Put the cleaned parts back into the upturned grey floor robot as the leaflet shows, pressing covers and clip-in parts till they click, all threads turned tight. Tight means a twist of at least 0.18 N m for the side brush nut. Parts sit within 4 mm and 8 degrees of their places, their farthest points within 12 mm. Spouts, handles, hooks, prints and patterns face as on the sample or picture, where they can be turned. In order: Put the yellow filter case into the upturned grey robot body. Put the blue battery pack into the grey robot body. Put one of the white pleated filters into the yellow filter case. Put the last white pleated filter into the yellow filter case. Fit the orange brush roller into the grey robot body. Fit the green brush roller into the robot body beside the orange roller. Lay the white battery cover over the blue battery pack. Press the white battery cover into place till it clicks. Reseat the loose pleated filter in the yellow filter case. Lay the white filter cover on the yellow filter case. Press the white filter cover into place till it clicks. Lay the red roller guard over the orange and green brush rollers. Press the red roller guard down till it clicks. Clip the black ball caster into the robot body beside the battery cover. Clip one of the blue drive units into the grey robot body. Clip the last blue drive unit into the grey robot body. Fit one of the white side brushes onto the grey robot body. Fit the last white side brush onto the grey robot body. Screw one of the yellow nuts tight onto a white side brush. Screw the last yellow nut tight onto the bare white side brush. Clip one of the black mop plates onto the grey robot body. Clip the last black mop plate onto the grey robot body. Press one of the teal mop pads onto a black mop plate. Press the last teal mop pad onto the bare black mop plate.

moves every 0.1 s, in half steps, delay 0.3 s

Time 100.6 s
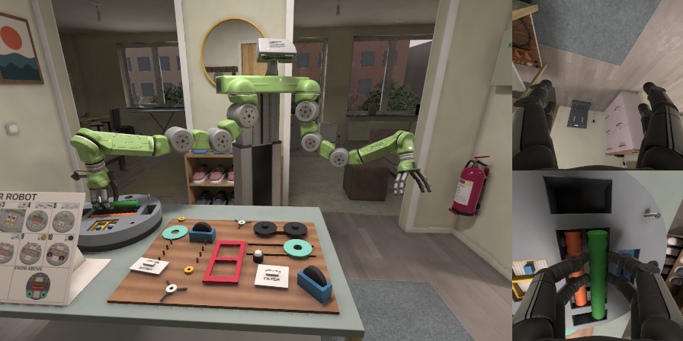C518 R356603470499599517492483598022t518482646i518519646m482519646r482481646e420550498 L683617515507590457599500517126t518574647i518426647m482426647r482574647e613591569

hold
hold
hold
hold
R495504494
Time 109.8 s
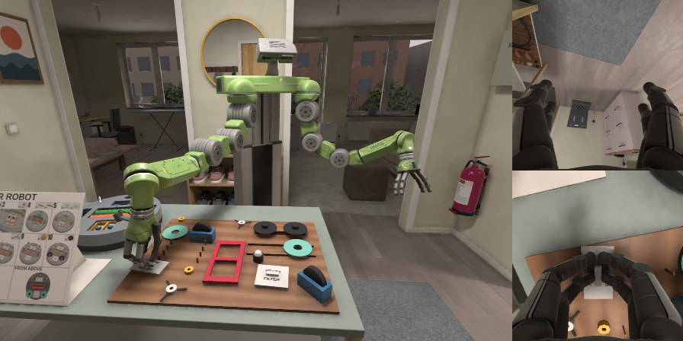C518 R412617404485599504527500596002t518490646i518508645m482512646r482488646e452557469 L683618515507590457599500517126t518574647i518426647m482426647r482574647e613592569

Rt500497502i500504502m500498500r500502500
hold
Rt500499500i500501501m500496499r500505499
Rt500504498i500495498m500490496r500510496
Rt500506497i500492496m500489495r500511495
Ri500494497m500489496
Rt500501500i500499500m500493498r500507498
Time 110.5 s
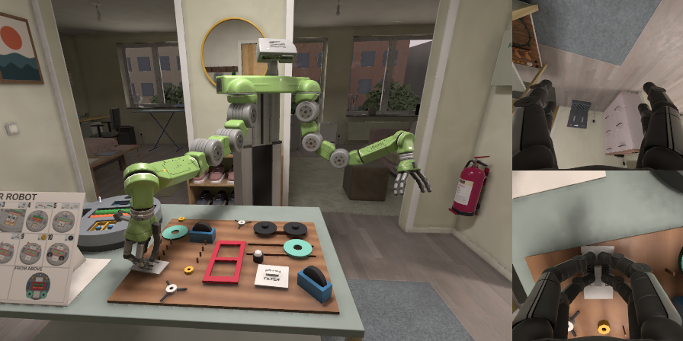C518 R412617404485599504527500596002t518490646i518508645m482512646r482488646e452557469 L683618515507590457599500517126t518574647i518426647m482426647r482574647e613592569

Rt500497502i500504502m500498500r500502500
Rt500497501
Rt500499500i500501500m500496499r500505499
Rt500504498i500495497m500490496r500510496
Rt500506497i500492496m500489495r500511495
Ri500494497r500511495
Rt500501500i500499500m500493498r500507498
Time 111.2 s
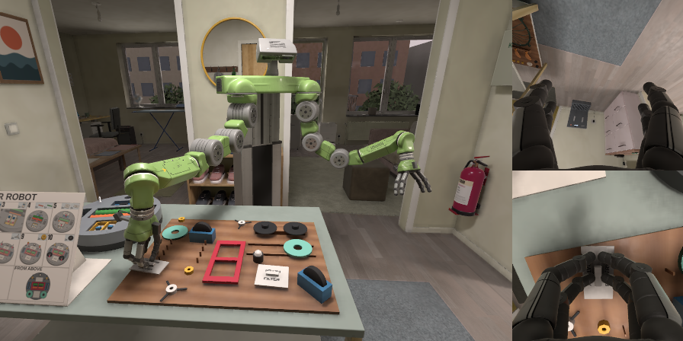C518 R412617404485599504527500596002t518490645i518508645m482512646r482488646e452557469 L683618515507590457599500517126t518574647i518426647m482426647r482574647e613592569

Rt500497502i500504502m500498500r500502500
hold
Rt500499500i500501500m500496498r500505498
Rt500504498i500494497m500490496r500510496
Rt500505497i500492496m500489495r500511495
R496506491i500494498m500489496
R496480491t500501500i500499500m500493498r500507498
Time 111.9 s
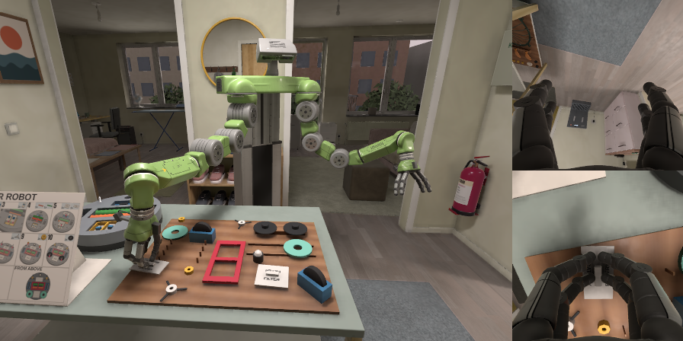C518 R412617404485599504527500596002t518490646i518508645m482512646r482488646e452557469 L683618515507590457599500517126t518574647i518426647m482426647r482574647e613592569

R497448492t500497502i500504502m500498500r500502500e504496509 Le505496506
R494424499t500497501
R491418512t500499500i500501500m500495498r500505498
R484422532t500504498i500495498m500490496r500510496
R478436554503496500500t500506498i500493497m500488495r500512495
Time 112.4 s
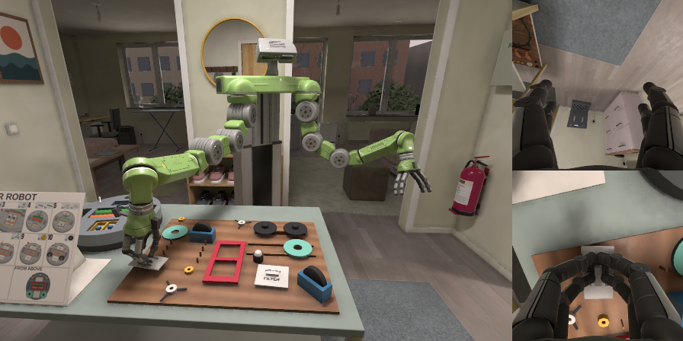C518 R412611405485599504527500596000t518491645i518506644m482512646r482488646e452556470 L683617515507590457599500517126t518574647i518426647m482426647r482574647e613592569

R473458573503492500500t500505498
R469480586502488499500t500500499i500499499m500493497r500507497
R467494592502488499500t500497501i500504501m500498499r500502499
R464502595504490499500
R457504592504490499500t500500501i500501500m500496498r500505498
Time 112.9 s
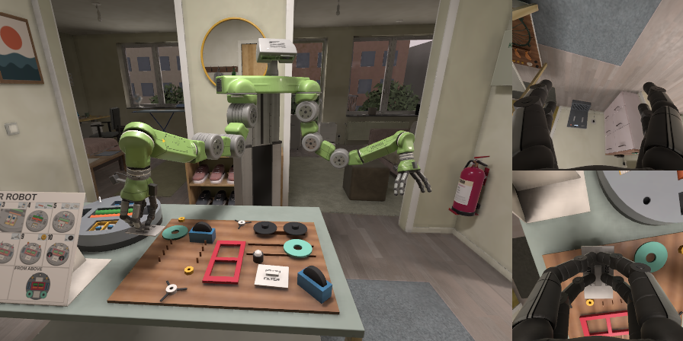C518 R408592417484599503524501597000t518493644i518505643m482512646r482489646e451553478 L683617515507590457599500517126t518574647i518426647m482426647r482574647e613591569

R453506590502490499500t500504498i500495498m500490496r500510496
R448506587502490499500t500505497i500492497m500489495r500512495
R442506586504488499500t500504498m500489496r500511495
R437504583503488500500t500500501i500499500m500493498r500507497
R433506578503490500500t500497501i500504502m500498499r500502499
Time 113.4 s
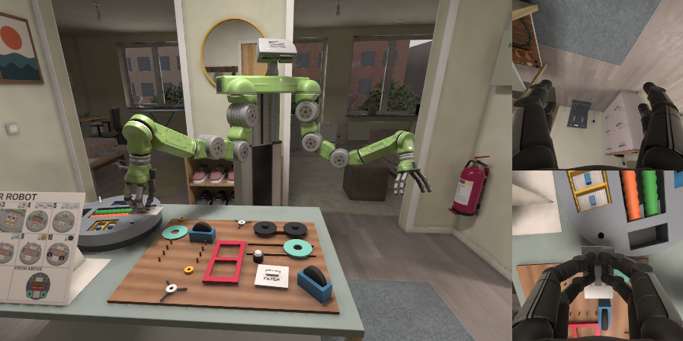C518 R399591443485599501514501599000t518492645i518507644m482512645r482489646e451558497 L683617515507590457599500517126t518574647i518426647m482426647r482574647e613591569

R429506571503490500500m500498499
R422504566502490499500t500499500i500501500m500495498r500504498
R420504563500490500500t500504498i500495497m500490496r500510496
R419506561501490502500t500506498i500493497m500489496r500511496
R420514560501490502500i500494498m500489496r500511496
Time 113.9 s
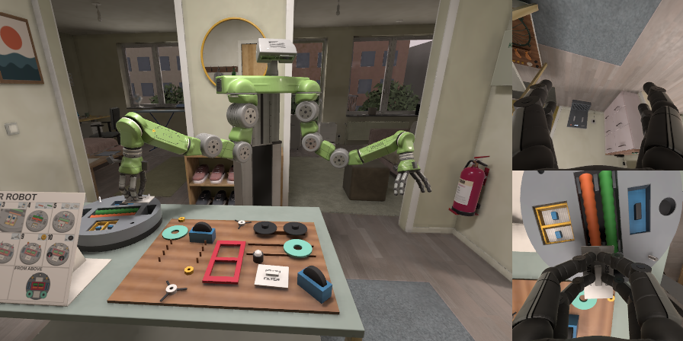C518 R382591466485599500503500600001t518490645i518508644m482513646r482489646e446558508 L683617515507590457599500517126t518574647i518426647m482426647r482574647e613591568

R426522555500490500500t500500501i500500501m500494498r500505498
R448540537t500499501i500502502m500501501r500499501
R470554517501498502500m500501501
R488540504t500498501i500503502m500503502r500497502
R496518498t500502499i500497499m500497499r500503499
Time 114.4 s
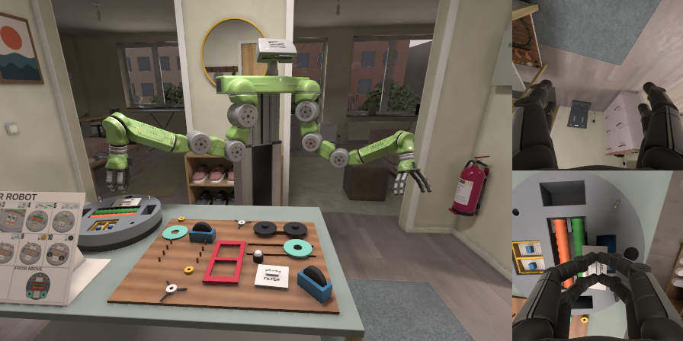C518 R361593483486599499494500600000t518492644i518506644m482507644r482494644e434556514 L683617515507590457599500517126t518574647i518426647m482426647r482574647e613591568

Rt500499501i500500501m500501501r500499501
Rt500498501i500503501m500502501r500498501
Rt500494502i500507502m500506502r500493502
Rt500490501i500512501m500511501r500489501
Rt500490500i500511500m500511500r500489500
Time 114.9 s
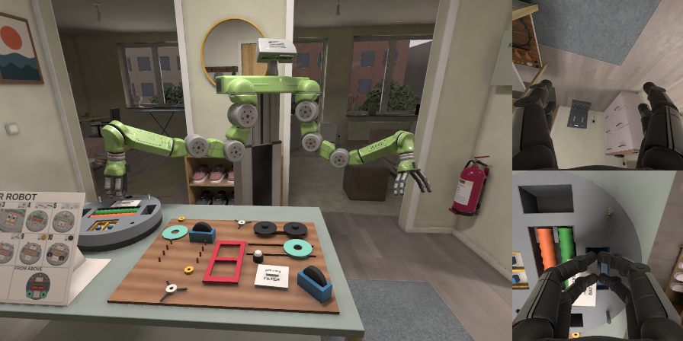C518 R357600486485599499493500600000t518492645i518507645m482508645r482493645e433560516 L683618515507590457599500517126t518574647i518426647m482426647r482574647e613591568

Rr500492500
Rm500504500
hold
R499502496
R514500489500500497500
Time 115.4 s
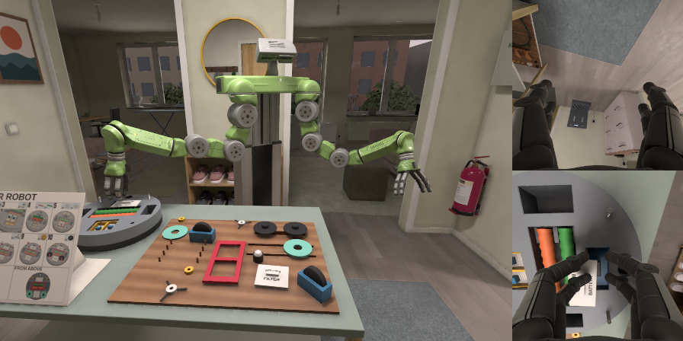C518 R357600486485599499493500600023t518480647i518519646m482520646r482481646e433560516 L683617515507590457599500517126t518574647i518426647m482426647r482574647e613591568

R528500484501502494500
R530500483500502487500
R524502485501504482500
R519504486500504480500
R521506484500504480500
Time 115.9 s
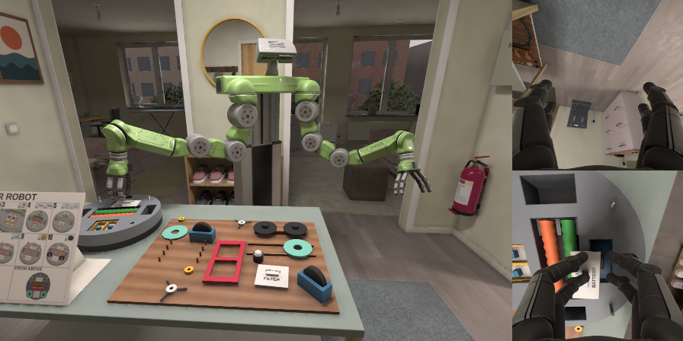C518 R362599484488599499493500600026t518479646i518521646m482521646r482479647e434560515 L683617515507590457599500517126t518574647i518426647m482426647r482574647e613591568

R521504484502504479500e492476503
R521504484502504479500e491478502
R519504486501504482500e494480502
R518506487501504484500
R508506491
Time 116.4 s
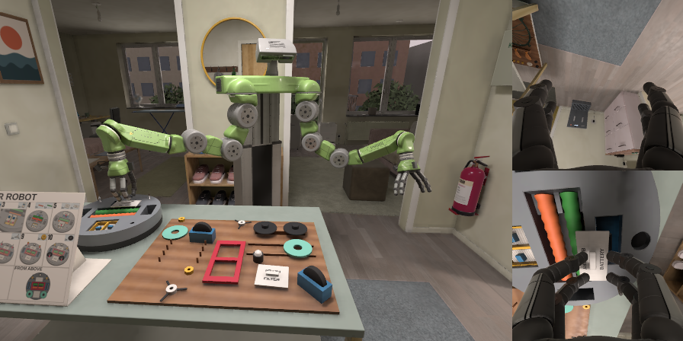C518 R369599481507600500497500600026t518479646i518521646m482521646r482479647e431554513 L683617515507590457599500517126t518574647i518426647m482426647r482574647e613591568

R501504494500500497500
hold
hold
R495512496
R495520496
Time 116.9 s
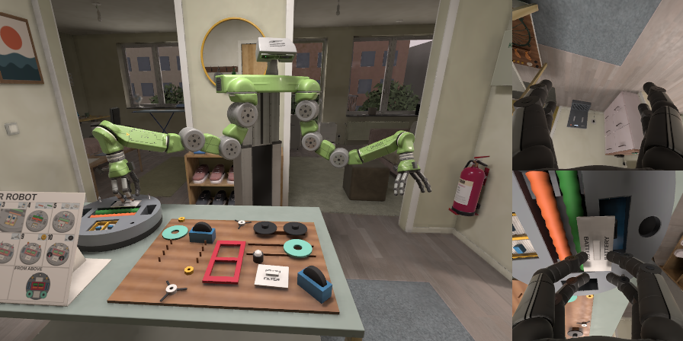C518 R373599479515599500499500600026t518479646i518521646m482521646r482479647e429552512 L683618515507590457599500517126t518574647i518426647m482426647r482574647e613591569

R495524496
R495522496
R495516496
R496510495
hold
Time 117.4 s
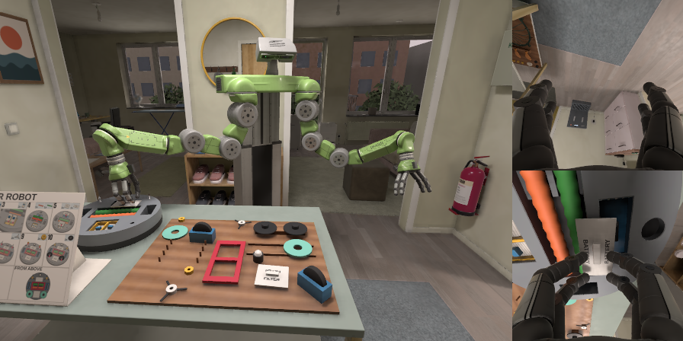C518 R373602479516599500499500600026t518479646i518521646m482521646r482479647e429554511 L683617515507590457599500517126t518574647i518426647m482426647r482574647e613591569

hold
Rt500505500i500495500m500495500r500506500
Rt500510500i500490500m500490500r500510500
Rt500503499i500496499m500496499r500505499
Rt500506498i500490497m500490497r500510497
R498510497t500509497i500486495m500486495r500514495
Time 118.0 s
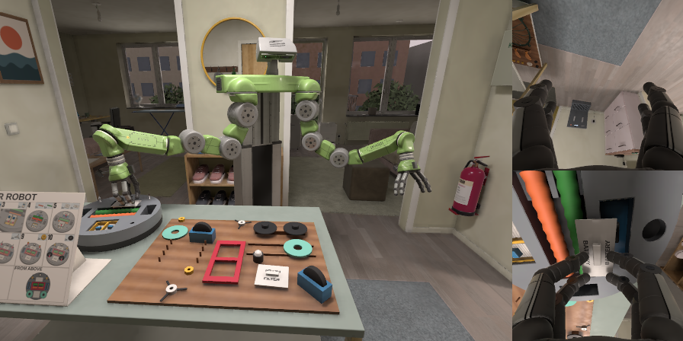C518 R372602479515599500499500600022t518481646i518520646m482519647r482482647e429554511 L683618515507590457599500517126t518574647i518426647m482426647r482574647e613591569

hold
R496500498m500492497r500507497
R494488502t500508497i500489496r500506497
R486482508502498499500t500506497i500491497m500495498r500505498e499480516
R476490518500494500500t500504499i500495499m500499500r500501500e492486519
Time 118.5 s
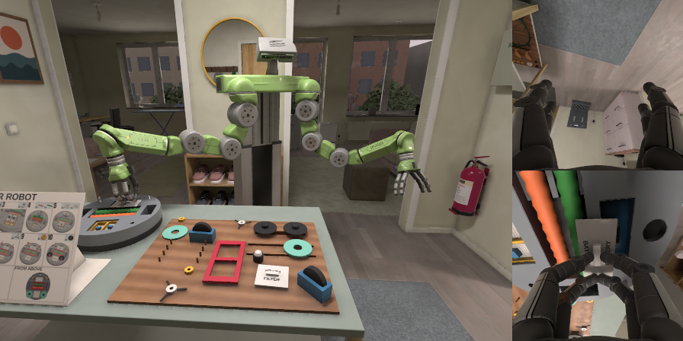C518 R372602479515599500499500600007t518488646i518511645m482506644r482494644e429555511 L683618515507590457599500517126t518574647i518426647m482426647r482574647e613591569

R471502524500492500500t500503499i500496499m500501500r500499500e488486521
R469506526502492499500m500501500e488484521
R474508519502494499500t500503499e493488520
Re500492517
R496504498
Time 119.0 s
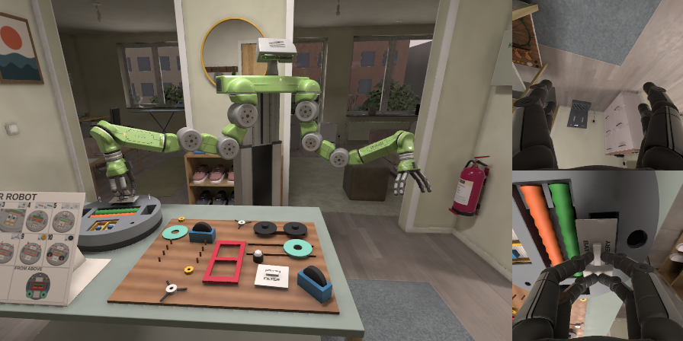C518 R368599484516599501495500600008t518488646i518512646m482508644r482493644e426552513 L683617515507590457599500517126t518574647i518426647m482426647r482574647e613591568

hold
hold
R496510495498500501500
R496518495
R495522496501500502500
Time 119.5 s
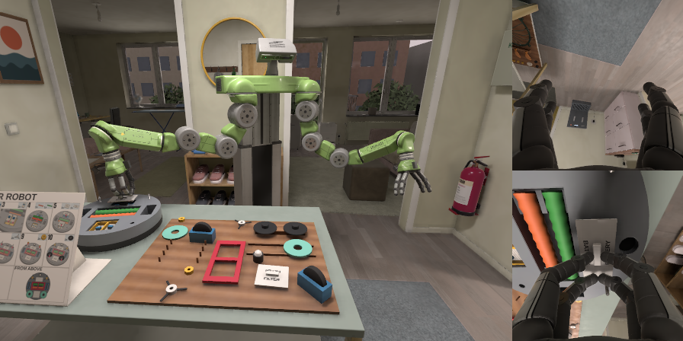C518 R366599487516599502493499600008t518488646i518512646m482508644r482493644e425551514 L683618515507590457599500517126t518574647i518426647m482426647r482574647e613591568

R495520496
R496514495
hold
hold
R498504497
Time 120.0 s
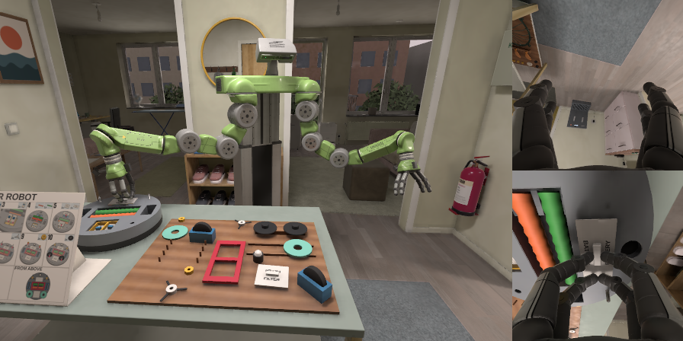C518 R366603487515599501493500600008t518488646i518512646m482508644r482493644e425554514 L683617515507590457599500517126t518574647i518426647m482426647r482574647e613591568

hold
hold
R496512495
R496520495
R498526497i500494498m500498500r500501500
R498534497t500504499i500492498m500497500r500503500
